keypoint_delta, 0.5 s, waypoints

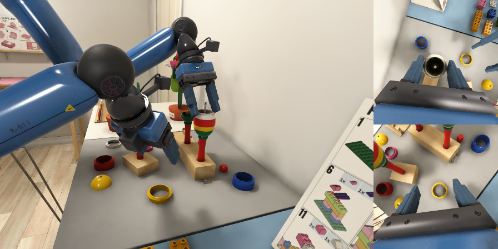R -56 218 413, 24 82 52, 91 0 -42, 75. L 54 147 524, 28 85 -44, -89 7 -44, 54. Base. Camera 339, 1 34 94, 100 -4 0

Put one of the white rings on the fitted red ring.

R500500500500500500500500500 L500488501504499505488501491 B500500500
